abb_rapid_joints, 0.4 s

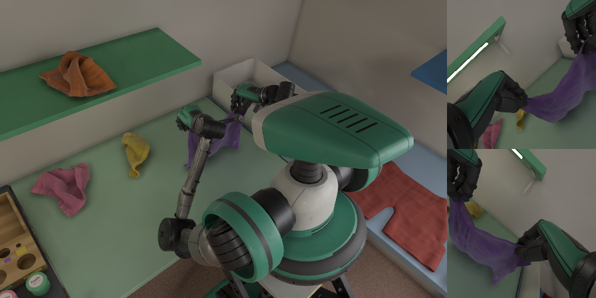R joints 42 54 -19 142 40 -87 44, 471 -174 252, 33 6 -94, 93 15 34, 0, tips 16 38 125, 21 52 126, 4 52 126, -13 47 121, -27 49 110. L joints 45 7 -34 131 5 -103 27, 481 8 252, 33 -11 -94, -91 25 -35, 0, tips 13 -38 125, 20 -52 126, 3 -49 127, -13 -47 121, -28 -49 109. Torso joints 214. Base. Camera -160 515 1015, 48 -50 -72, -65 -76 9
T_ROB_R: MoveAbsJ [42.2,54.1,-18.7,142.0,40.4,-86.5,43.7], vmax, fine, tool0;
T_ROB_R: g_MoveTo 0.0;
T_ROB_R: Set_thumb [16.1,38.0,125.5];
T_ROB_R: Set_index [20.7,52.2,126.1];
T_ROB_R: Set_middle [4.2,51.6,125.9];
T_ROB_R: Set_ring [-12.8,46.5,121.2];
T_ROB_R: Set_little [-27.1,49.1,109.6];
T_ROB_L: MoveAbsJ [45.0,6.6,-33.7,130.8,5.3,-102.7,27.1], vmax, fine, tool0;
T_ROB_L: g_MoveTo 0.0;
T_ROB_L: Set_thumb [13.4,-38.0,125.5];
T_ROB_L: Set_index [19.6,-52.0,125.9];
T_ROB_L: Set_middle [3.2,-49.0,126.6];
T_ROB_L: Set_ring [-12.8,-47.0,121.1];
T_ROB_L: Set_little [-27.8,-48.8,109.1];
Set_torso [214.4];
Set_base [0.0,0.0,0.0];

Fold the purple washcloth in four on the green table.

T_ROB_R: MoveAbsJ [48.2,52.7,-17.7,142.2,47.8,-93.0,42.9], vmax, fine, tool0;
T_ROB_R: Set_thumb [16.8,60.0,117.4];
T_ROB_R: Set_index [19.7,39.5,121.2];
T_ROB_R: Set_middle [4.7,45.1,122.8];
T_ROB_R: Set_ring [-12.8,46.4,121.1];
T_ROB_R: Set_little [-27.5,49.6,109.6];
T_ROB_L: MoveAbsJ [49.8,3.5,-33.7,132.5,5.1,-113.9,28.1], vmax, fine, tool0;
T_ROB_L: Set_thumb [16.5,-60.9,116.9];
T_ROB_L: Set_index [20.0,-41.1,121.8];
T_ROB_L: Set_middle [4.4,-41.8,123.1];
T_ROB_L: Set_little [-27.7,-49.4,109.0];
Set_base [-0.1,0.1,0.0];
